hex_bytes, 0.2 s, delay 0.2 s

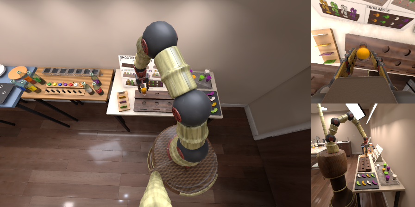R -98 873 556, 0 100 0, 98 0 17, 49. Camera 1020, 0 90 44, 100 0 0

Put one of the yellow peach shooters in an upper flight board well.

80D80A81D800800800AC8
